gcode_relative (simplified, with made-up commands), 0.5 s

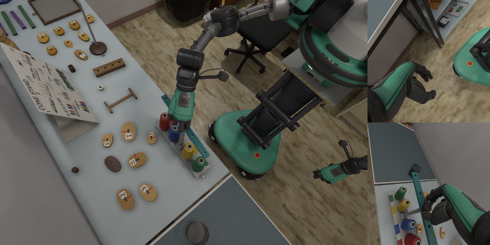R 614 -155 1058, -1 0 -100, 74 67 -1, 18, tips 15 29 124, 24 62 125, 6 63 125, -10 40 66, -21 39 59. L 118 364 716, -33 7 -94, -91 24 33, 30, tips 15 -24 124, 24 -69 125, 7 -69 126, -10 -40 66, -22 -39 59. Base. Camera 835 40 1698, -31 -28 -91, -78 62 7

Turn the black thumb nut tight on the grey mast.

T1 G91 G1 X-1.1 Y-0.1 Z-0.5 A-0.6 B-0.1 C-58.3 S2.3
T1 M100 (thumb) -0.8 -2.2 0.9
T1 M100 (index) 0.3 -0.1 0.0
T1 M100 (middle) -0.4 0.6 0.1
T1 M100 (ring) 0.1 -0.2 -3.8
T1 M100 (little) 0.9 0.1 -3.3
T2 G91 G1 X0.0 Y0.0 Z0.0 A0.0 B0.0 C0.0 S30.8
